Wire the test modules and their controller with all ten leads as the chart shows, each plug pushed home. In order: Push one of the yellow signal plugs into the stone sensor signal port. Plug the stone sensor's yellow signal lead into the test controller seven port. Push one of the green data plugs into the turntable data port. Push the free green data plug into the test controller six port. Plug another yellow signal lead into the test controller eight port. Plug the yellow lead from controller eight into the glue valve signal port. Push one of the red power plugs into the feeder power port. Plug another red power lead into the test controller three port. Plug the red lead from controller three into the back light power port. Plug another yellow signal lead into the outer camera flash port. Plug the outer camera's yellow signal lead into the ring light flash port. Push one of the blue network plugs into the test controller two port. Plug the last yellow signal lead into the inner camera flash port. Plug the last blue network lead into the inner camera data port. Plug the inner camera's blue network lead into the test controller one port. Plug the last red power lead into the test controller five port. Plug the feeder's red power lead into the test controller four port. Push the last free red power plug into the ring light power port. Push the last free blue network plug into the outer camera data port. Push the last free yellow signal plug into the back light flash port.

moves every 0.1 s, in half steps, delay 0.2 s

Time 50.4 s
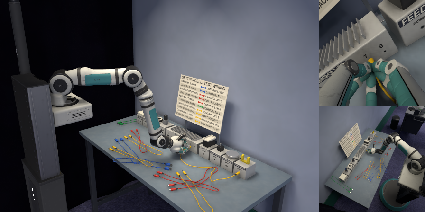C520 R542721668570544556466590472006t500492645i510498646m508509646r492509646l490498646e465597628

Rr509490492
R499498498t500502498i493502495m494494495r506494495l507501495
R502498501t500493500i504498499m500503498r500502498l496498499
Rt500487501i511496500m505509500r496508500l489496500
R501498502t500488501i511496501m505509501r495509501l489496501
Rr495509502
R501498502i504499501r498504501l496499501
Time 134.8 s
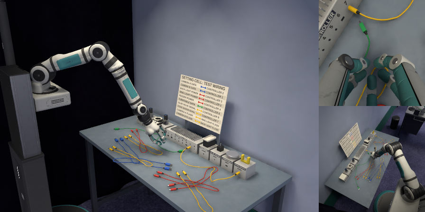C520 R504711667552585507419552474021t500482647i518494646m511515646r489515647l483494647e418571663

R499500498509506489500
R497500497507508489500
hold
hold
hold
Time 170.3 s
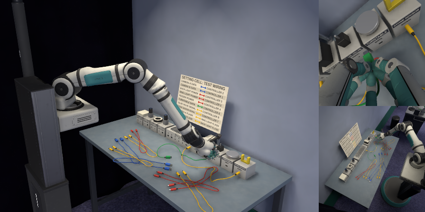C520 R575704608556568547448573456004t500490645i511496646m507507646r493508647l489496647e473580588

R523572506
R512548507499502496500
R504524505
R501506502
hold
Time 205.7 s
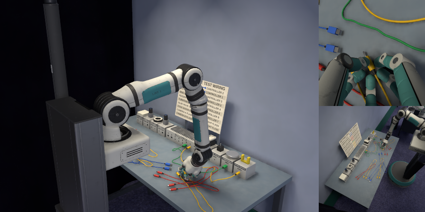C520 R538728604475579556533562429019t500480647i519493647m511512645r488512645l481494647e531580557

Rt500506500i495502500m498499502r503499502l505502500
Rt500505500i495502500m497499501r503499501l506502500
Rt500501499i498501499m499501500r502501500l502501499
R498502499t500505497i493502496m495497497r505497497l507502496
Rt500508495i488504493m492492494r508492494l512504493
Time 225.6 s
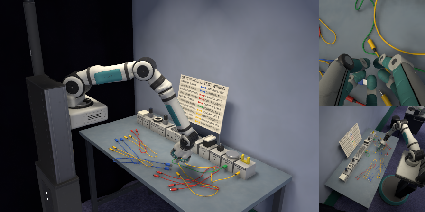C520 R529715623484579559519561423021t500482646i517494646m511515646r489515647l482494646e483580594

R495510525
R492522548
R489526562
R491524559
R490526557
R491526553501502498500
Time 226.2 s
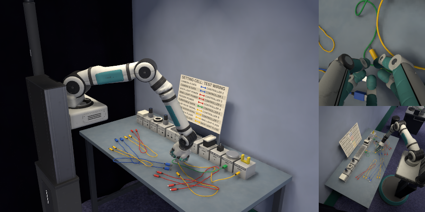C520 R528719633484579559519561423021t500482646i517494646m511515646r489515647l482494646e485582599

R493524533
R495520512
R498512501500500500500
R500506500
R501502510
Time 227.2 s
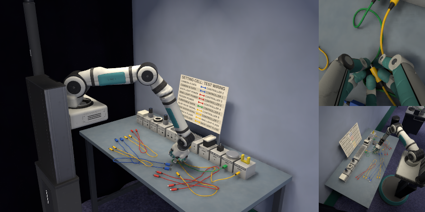C520 R527727646485579560519561423020t500482646i517494646m511515646r488514646l482494646e486589607

R498482501
R499472496
R499470475
R502470451r499499499
R505474440
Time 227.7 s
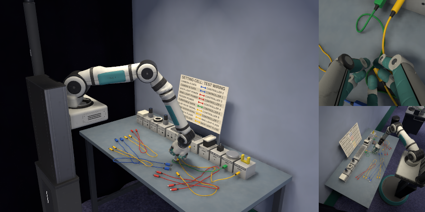C520 R528723646485579560519561423021t500482646i517494646m511515647r490516647l482494646e486586608

R505474440
R503474441
R502474443
R502482464
hold
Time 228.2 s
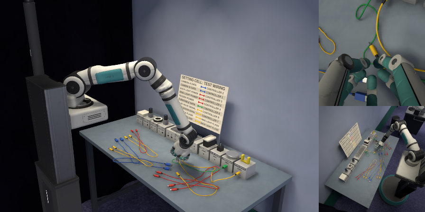C520 R529716631485579560519562424021t500482646i517494646m511515647r489515646l482494646e484581599

hold
hold
R495510525
R493522548
R491528559
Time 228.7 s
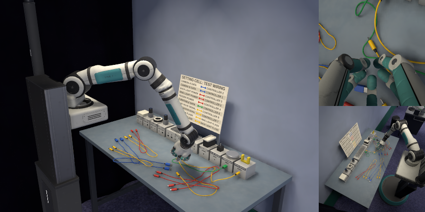C520 R530715628485579560519562424021t500482646i517494646m511515647r489515646l482494646e484580597

R493526559
R492526557500502500500
R493524552
R493522533
R495520512
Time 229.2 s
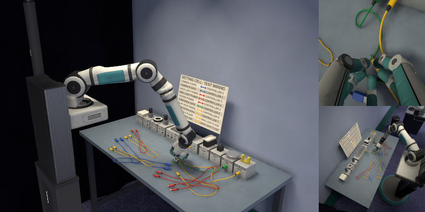C520 R528723643485579560518561423021t500482646i517494646m511515647r489515646l482494646e486585605

R498514501
hold
R497502505
R496500514m499501499r501501501
R493500519
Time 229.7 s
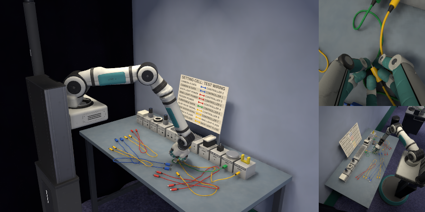C520 R528727646485579560518562423020t500482646i517494646m511514647r489514646l482494646e486589608

R493498517
R495496510
R497490503
R498482501
R499474496
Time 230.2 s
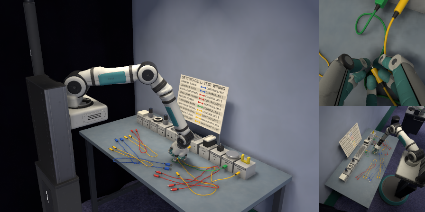C520 R527726650485579560518561423021t500482646i517494646m512515646r488515647l482494646e486588610

R501470475
R504470451m500499500
R503472441
R505472440
R505474440
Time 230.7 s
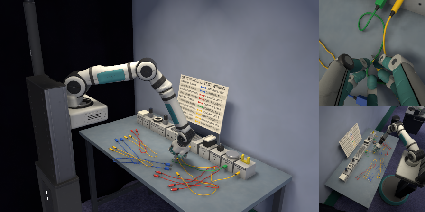C520 R527720643485579560518561423021t500482646i517494646m511515646r489515647l482494646e485583607

R504474444
R502484464
R498494488
hold
hold
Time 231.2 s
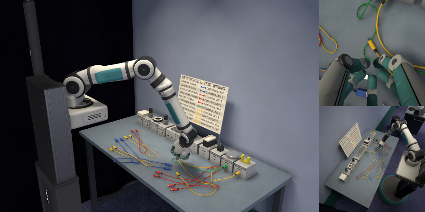C520 R529715630485579560518562423020t500482646i517494646m511515646r489515647l482494646e484579598

R497518524t500498500i502500500m501502500r499501499l499500500
R497540547500498500500
R497552559r499501500
R498548555499498498500
R496538535
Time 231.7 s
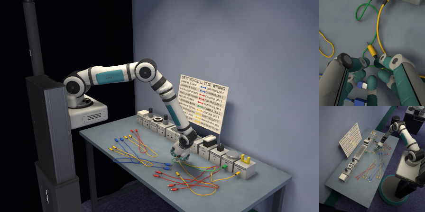C520 R529721637484579560519562424023t500480647i519494646m511516646r489516646l482494646e485583601

R496524516
R497512503502500499500
R496508501m501501501
Rm501502502r499503501
Rt500502500i499500500r500502501l501500500
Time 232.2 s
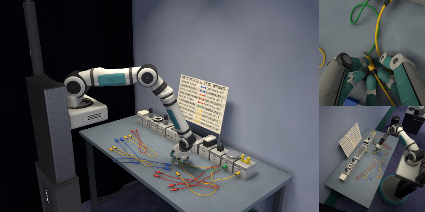C520 R529728643484579560520562424021t500480647i519494646m511514645r489513645l481494646e487591606

Rt500505500i495501500m499500502r503500501l504501500
R495506504m497497502l507502501
Rt500505500i495501500m498499501r503500501l504502500
Rt500505500i495502500m500503501r500504502l505502500
Rt500505500i495502500l504502500
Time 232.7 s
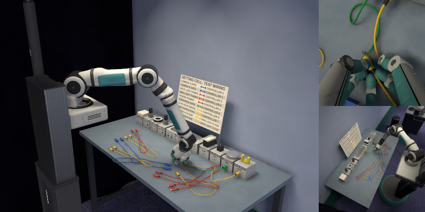C520 R529728643484579559520561424012t500485647i515495647m509509646r490510645l485495647e487591606

Rt500502498i496502497m496498499r503500499l505502497
Rt500506496i491503494m493493496r506495497l510503494
Rt500509494i487504491m490489493r509490494l515505491
Rt500507497i490504494m492492495r507493496l512504494
Rt500503498i494503497m494495497r505497498l507503496
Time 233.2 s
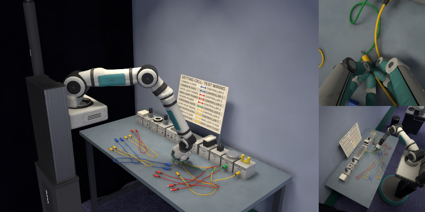C520 R529729643484579560520562424006t500490645i511496645m508508645r492508644l490496646e487591606

Rt500497501i500501501m500504501r499505502l498500500
Rt500501500i498501499m497500499r502501500l503502498
R496502499t500504498i494503496m495496497r505497498l508503496
hold
hold
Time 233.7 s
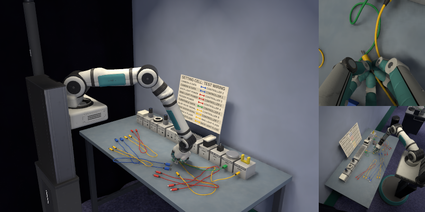C520 R529729643484579560520562424007t500488646i511495646m508508645r491508645l489496646e487592606

R496500501t500504498
R496496501t500501501i499501501m499503501r500504502l500501500
R496492501t500502499i497502498m496499498r503499499l505502497
R495490506t500505497i493503496m494495496r505496497l509504495
R493486511i492503495m493494496r506494496
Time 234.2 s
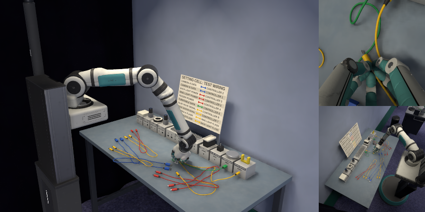C520 R529728643484579560520562424008t500489647i512496647m509509646r492509646l489496647e487591606

R492482521
R489478533t500504498
R486476544t500499501i500500501m499502500r500502501l500500501
R484472553t500500501i498501499m497499498r502499499l503501498
R484466557t500504498i493503496m493494496r505494496l509503495
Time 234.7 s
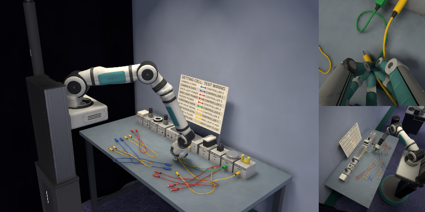C520 R527724649484579560520562424007t500490646i511496646m508509646r492509646l490497647e486587609

R481462556t500506497i492503495r506493495
R484454544t500505497
R489452533r506494496
R494468516t500500501i500500501m499501500r501501501l500499500
Rt500501500i498501499m497497498r503498499l504501498
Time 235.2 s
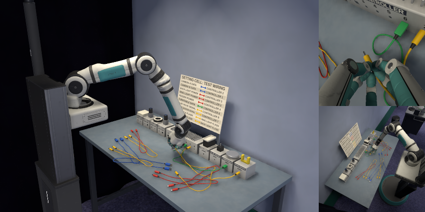C520 R523715663484579559520561424007t500490646i510497646m508509647r492509646l490497647e483578618

Rt500505497i493502496m493493495r506494495l509503495
Rt500501499i498501499m497498499r503498499l501500499
Ri499500500m497498499r503498500
Rm496498499r504498500
Rt500501500
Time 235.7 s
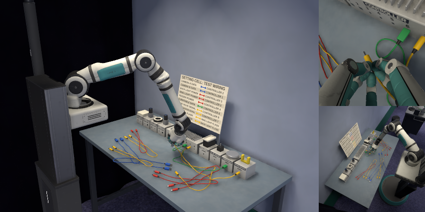C520 R523712664484579560520562424009t500489646i511496647m508510647r491510647l489497647e482575619

Rm495497498r505497498
R499498498m494497497r505496497
hold
Rm494496496r505496496
Rm493496496
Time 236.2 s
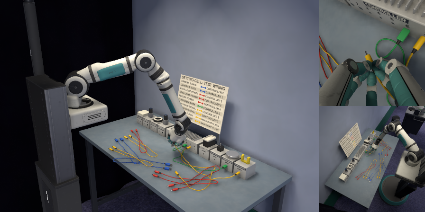C520 R523712664484579560520562424008t500488647i512496647m508510648r492510648l489496647e482575619

Rr506496496
hold
R498498499m492496496r507496496
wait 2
Rm492496496r508496496
hold
Rm491496495r508495495
R499496498500506500500r509495495
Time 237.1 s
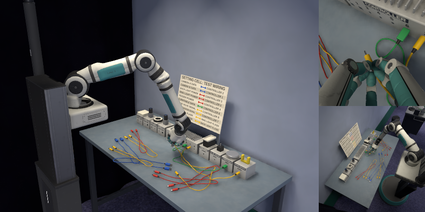C520 R523712664484579560520562424007t500488647i511496647m508509647r492509647l489496647e482575619

R501490496502516499500m490496495
R505486490506530500500
R510486484508544500500r509495495
R515488481508552500500m490496495r510495495
R517494480508554500500
